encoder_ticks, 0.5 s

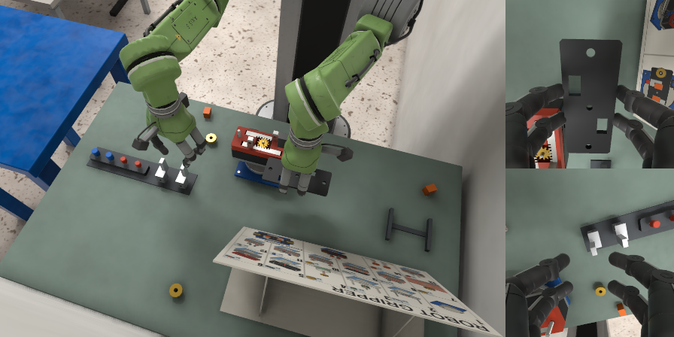R joints 0 1 62 39 134 128 -121, 561 -199 949, 1 0 -100, -25 -97 0, 42, tips 18 -29 146, 18 29 147, -18 29 147, -18 -28 147. L joints -17 4 48 52 132 131 -31, 533 60 926, 0 1 -100, 100 0 0, 52, tips 18 34 146, 18 -35 146, -18 -34 146, -18 34 146. Torso joints 797. Base. Camera 899 77 1603, -46 -15 -88, -30 95 -1
2049,2062,2752,2496,3578,3499,670,42,18,-29,146,18,29,147,-18,29,147,-18,-28,147,1852,2094,2591,2643,3548,3540,1698,52,18,34,146,18,-35,146,-18,-34,146,-18,34,146,797,0,0,2048

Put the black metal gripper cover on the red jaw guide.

2049,2061,2753,2497,3578,3500,670,42,18,-29,147,18,29,147,-18,29,147,-18,-29,147,1738,2209,2549,2586,3536,3564,1797,37,18,20,143,18,-16,141,-18,-14,141,-18,13,141,797,0,0,2048
